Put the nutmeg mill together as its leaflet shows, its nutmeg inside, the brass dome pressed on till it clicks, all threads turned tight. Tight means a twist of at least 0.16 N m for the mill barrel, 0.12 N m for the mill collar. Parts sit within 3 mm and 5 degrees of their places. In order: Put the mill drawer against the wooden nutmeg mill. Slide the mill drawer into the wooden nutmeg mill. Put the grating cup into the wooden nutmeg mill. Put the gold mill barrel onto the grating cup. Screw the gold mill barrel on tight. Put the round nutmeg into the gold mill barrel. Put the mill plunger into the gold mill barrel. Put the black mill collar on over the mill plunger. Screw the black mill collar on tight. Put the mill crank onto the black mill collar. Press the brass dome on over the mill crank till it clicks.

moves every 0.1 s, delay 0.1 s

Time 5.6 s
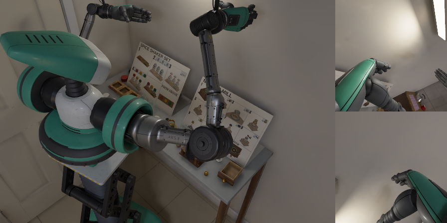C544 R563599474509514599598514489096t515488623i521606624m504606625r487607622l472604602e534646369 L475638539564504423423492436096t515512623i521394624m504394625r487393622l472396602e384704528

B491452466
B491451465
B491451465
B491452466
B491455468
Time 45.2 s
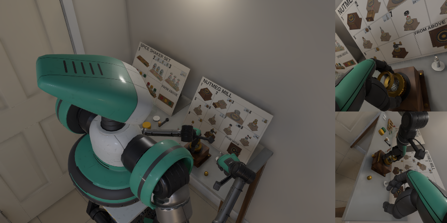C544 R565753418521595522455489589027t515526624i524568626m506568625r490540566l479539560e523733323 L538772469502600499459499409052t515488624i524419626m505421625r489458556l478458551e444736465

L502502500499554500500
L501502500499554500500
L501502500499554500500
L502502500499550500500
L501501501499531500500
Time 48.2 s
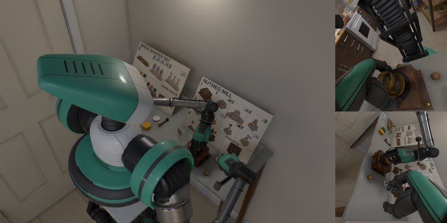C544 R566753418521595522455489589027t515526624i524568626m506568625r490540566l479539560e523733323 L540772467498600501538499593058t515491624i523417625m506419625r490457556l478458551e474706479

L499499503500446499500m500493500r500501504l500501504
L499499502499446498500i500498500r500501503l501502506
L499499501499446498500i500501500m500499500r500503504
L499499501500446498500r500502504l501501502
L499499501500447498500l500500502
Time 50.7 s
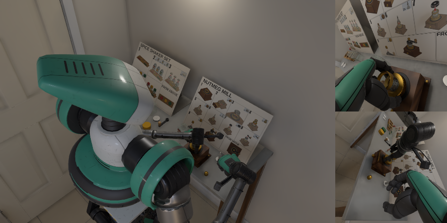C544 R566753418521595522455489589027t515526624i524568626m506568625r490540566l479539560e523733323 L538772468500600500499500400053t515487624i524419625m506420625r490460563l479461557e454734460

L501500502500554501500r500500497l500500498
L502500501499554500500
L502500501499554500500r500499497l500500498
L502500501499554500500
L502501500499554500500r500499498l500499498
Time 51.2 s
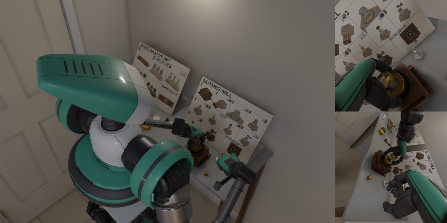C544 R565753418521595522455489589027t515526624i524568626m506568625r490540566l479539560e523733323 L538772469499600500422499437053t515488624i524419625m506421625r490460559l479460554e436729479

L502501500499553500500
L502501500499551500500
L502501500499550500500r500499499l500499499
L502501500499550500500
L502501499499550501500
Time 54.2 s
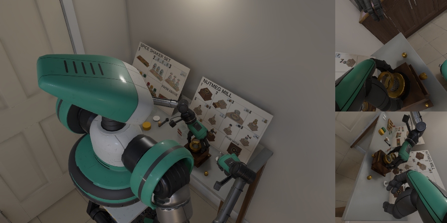C544 R565753418521595522455489589027t515526624i524568626m506568625r490540566l479539560e523733323 L540772469499600501419499559070t515496625i523411625m506411625r490461563l478460558e440712495

L499499499500450498500r500499502l501500501
L498499500500448499500
L499499499501447499500
L499499500501446499500
L499499499501446499500
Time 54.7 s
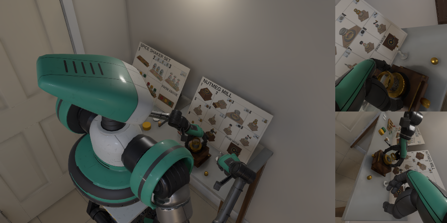C544 R565753418521595522455489589027t515526624i524568626m506568625r490540566l479539560e523733323 L539772469499600499402499480070t515496625i523411625m506411625r490460566l479461559e433722487

L499499499501446500500
L499500499501446501500e536516463
L499500498501446500500t500501500i500501500m500501500
L499499498502447500500t500495500i500506500m500506500
L500499497501449501500t500489500i500512500m500512500
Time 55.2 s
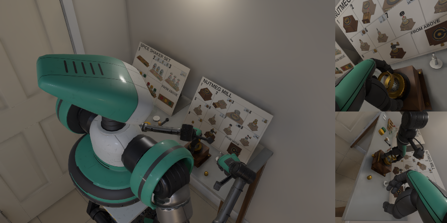C544 R565753418521595522455489589027t515526624i524568626m506568625r490540566l479539560e523733323 L538772469500600499462499407070t515496625i523411625m506411625r490460566l479460560e448733468

L500499497501460501500i500512500m500512500e532500461
L499499498501479501500t500490500i500505500m500505500
Lt501498500i500501500m500501500
L499500499t501490499i499506499m500505498r500500498l500500498
L499500500500510500500t501482498i499511499m500509498r500500497
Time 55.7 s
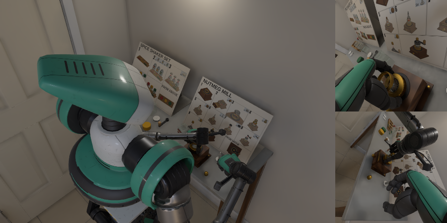C544 R566753418521595522455489589027t515526624i524568626m506568625r490540566l479539560e524733323 L538772468500600500527500404055t515489625i524419626m506420626r490460566l479460560e460734454

L500500501500530500500t501479497i499512499m500510497l500500497e477503524
L500500502500546501500t501478497i499514499m500512498r500500497
L500500502500552501500r500500497l501499498
L500500502500554500500i499513498l501499498e461492540
L501501501500554500500t501477496r499500497l501499498
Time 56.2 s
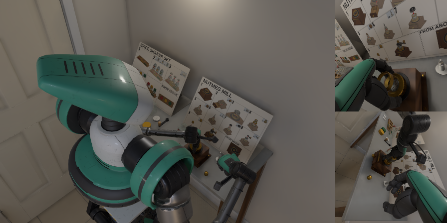C544 R565753418521595522455489589027t515526624i524568626m506568625r490540566l479539560e523733323 L538772469499600500470500405053t516488625i524420626m506421625r491460562l479460556e448734466

L501501501499553501500
L501501501499553501500t500477496m500510497r500500497l500500498
L501501500499554500500e481474535
L501501500499554500500r500499498l500500498
L502501501499552500500
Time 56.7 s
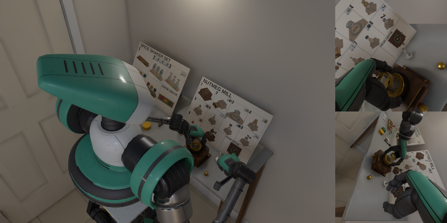C544 R565753418521595522455489589027t515526624i524568626m506568625r490540566l479539560e523733323 L539772469499600501404499473053t516488624i524420625m506421625r490460558l479459553e433724485

L502501501499550500500
L502502501499548500500r500499499l500499499
L502502500500549501500
L502502500500550501500
L502502500500552501500r499499499
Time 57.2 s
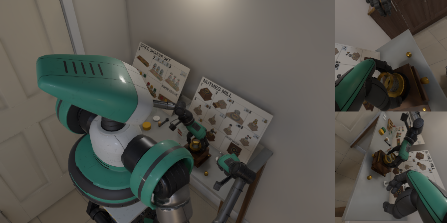C544 R565753418521595522455489589027t515526624i524568626m506568625r490540566l479539560e523733323 L540772468500600501420499561053t516489624i524420625m506422625r490458557l478458551e440713494

L502502499500553501500
L501502499500554502500
L501502499500554502500
L501502499501554502500
L500501499501549501500
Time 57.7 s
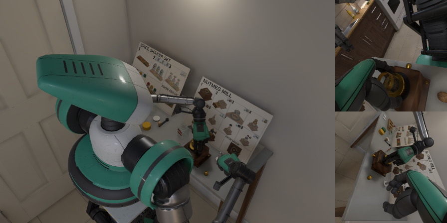C544 R565753418521595522455489589027t515526624i524568626m506568625r490540566l479539560e523733323 L540772467501600500495500600053t516489624i524420625m506422625r490458556l478458551e464708487

L500501499501530501500
L501501500t498477497r500499500
hold
hold
L501500500t499484498i499509499m500507499
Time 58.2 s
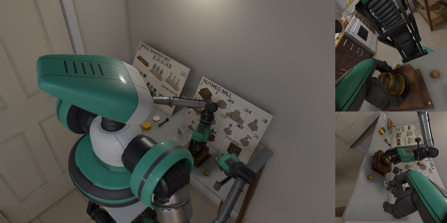C544 R565753418521595522455489589027t515526624i524568626m506568625r490540566l479539560e523733323 L539772467500600500549500587053t516489624i524420625m506422625r490457556l478458551e476704479

Lt500495500i500502500m500502500
Lt501500500i500499500m500499500
L501500500500497500500t501501500i500499500m500499500
L502501500500479500500t500502500i500498500m500499500
L502501501500459499500t500502500i500498500m500498500e464512525
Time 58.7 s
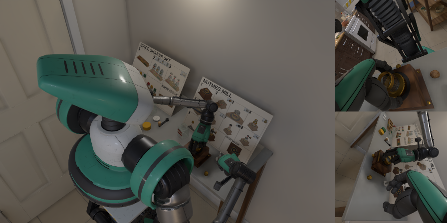C544 R565753418521595522455489589027t515526624i524568626m506568625r490540566l479539560e523733323 L540772467500600500547500588056t516490625i525418625m506420625r490457556l478458551e475704479

L500500503500448499500t500506500i500494500m500493500r500501501l500501501
L499500503500446499500t499505500i499494500m500490500r500502503l501502503
L499500502499446499500t499503500m500490500r500502507l500501503
L499499502499446499500m500497500l501501505e450509517
L499499502500447498500
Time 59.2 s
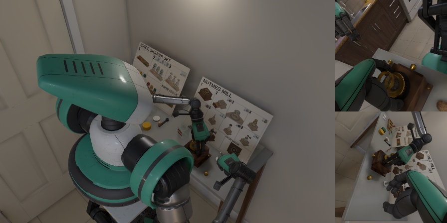C544 R565753418521595522455489589027t515526624i524568626m506568625r490540566l479539560e523733323 L540772468500600501472499596069t516495625i524412625m506412625r490459558l478460553e453711491

L499499500500449498500r500500502l500500503
L498498500499450498500r500500502l500500502e469511499
L498499500499451499500r500500502
L498499500500450499500r500500502
L499499500501448499500l500500501
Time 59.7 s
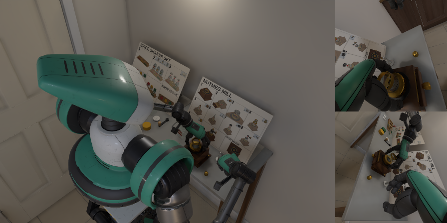C544 R565753418521595522455489589027t515526624i524568626m506568625r490540566l479539560e523733323 L539772469499600500406499534070t515496625i524411625m506411625r490459564l478460558e434716493

L499499499501446499500
L500499499501446499500
L499499500501446499500l501501501
L499499500501446500500e530520464
L499499499501445500500
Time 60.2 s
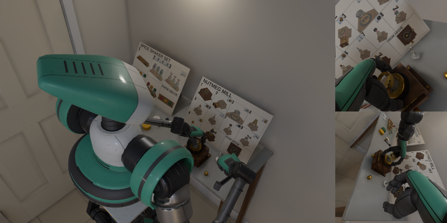C544 R565753418521595522455489589027t515526624i524568626m506568625r490540566l479539560e523733323 L538772469500600499418499443070t515496625i524411625m506411625r490459566l478460559e437730478

L499499498501445500500i500502500m500501500
L499500497501446500500t500494500i500508500m500507500e542503460
L500499498501447501500t500489500i500513500m500512500
L500499498501462501500t500489500i500512500m500512500e531497466
L499500498501482501500t500501500i500501500m500505500
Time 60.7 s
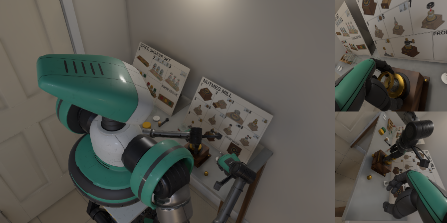C544 R565752418521595522455489589027t515526624i524568626m506568625r490540566l479539560e523733323 L538772468501600499512499401058t515491625i524418625m506417625r490459566l479461560e457734458

Lt501499500i500501500m501500500
L499500499500500501500t501490499i499506499m500504499r500500498l500499498
L500500500500514501500t501481498i499510499m500508498r500500497l501500497e491500516
L500500501500533500500t501478497i499512499m499510498e476501532
L500500501500544500500t501478497i499514499m500512498r500500497l501500497
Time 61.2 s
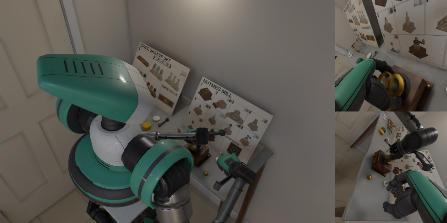C544 R565753418521595522455489589027t515526624i524568626m506568625r490540566l479539560e523733323 L538772468499600500520500402054t515489624i524419625m506420625r490459564l479461558e459733456

L500500501500547501500t501478497r500500497
L500500501499547501500l500500498
L501501501499547500500r500500497l500500498
L501501501499547500500
L501501501500547500500r500499497l500499498
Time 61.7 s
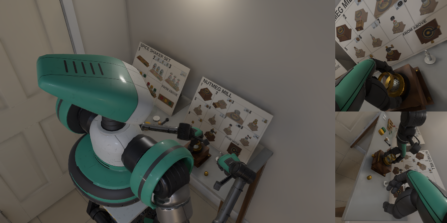C544 R565753418521595522455489589027t515526624i524568626m506568625r490540566l479539560e523733323 L538772469499600500440500420053t515489624i524420626m506421625r490460561l479461555e441732474

L501501501499547500500
L501501501499547500500
L501501501499533500500r500499498l500499498
L500501501499514500500
hold
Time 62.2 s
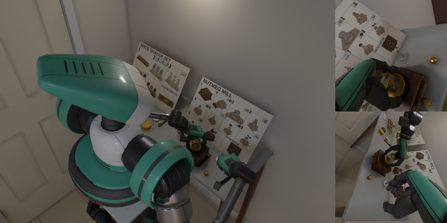C544 R565753418521595522455489589027t515526624i524568626m506568625r490540566l479539560e523733323 L539772469500600501401500487053t515489624i524420626m506422625r490459558l479460552e432722488

Lt501477496m500510497r499499499l500499499
L500501501500500500500
L500501500500515501500
L501502500500535501500
L501501500500536501500
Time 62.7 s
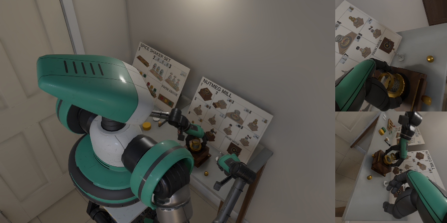C544 R565753418521595522455489589027t515526624i524568626m506568625r490540566l479539560e523733323 L539772469500600500400500498053t515489624i524420626m506421625r490458556l478458551e432721489

L501501501500519500500
hold
hold
L501501500500520501500e511489506
L501502500500539501500t498477496m500509498r500499500
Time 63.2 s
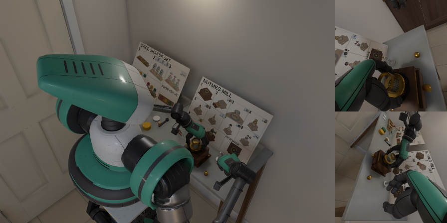C544 R565753418521595522455489589027t515526624i524568626m506568625r490540566l479539560e523733323 L539772469500600500405500530053t517489624i524420626m506422625r489458556l478458551e434716493

L501501500500534500500
L501501500500516500500
L500501499t495477497
Lt493477497
Lt495480498i500512499m500507499
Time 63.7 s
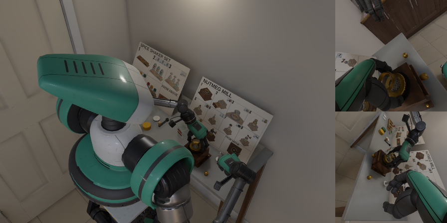C544 R565753418521595522455489589027t515526624i524568626m506568625r490540566l479539560e523733323 L540772469501600500424501565052t520489624i523420626m506423625r490457556l478458551e441712494

Lt497491499i500505499m500503499
Lt501500500i500499500m501500500
Lt500501500m500499500
L499500499t500502500i500498500m500498500
Lt500502500i500498500m500498500
L500499500t500503500i500496500m500496500
L501493500t498507500i500492500m501488500r500502503l501502504
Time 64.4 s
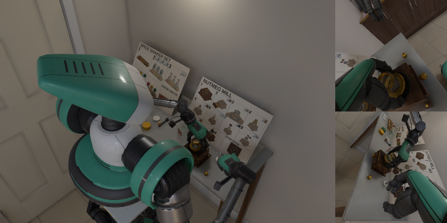C544 R565753418521595522455489589027t515526624i524568626m506568625r490540566l479539560e523733323 L540772468500600500424500566058t520492624i523417625m505420625r490457556l478458551e441712494

L501483500t495498500i500501500m501498501r500503509l501503507
L500473500500497501500t496490500i500509500m501507501r500503510l501502508
L500466500501492501500t497487500m500512500
L497465502503484500500t499488500i500511500m500511500l500500503e490484512
L491469505504475500500t500496500i500505500e482486512
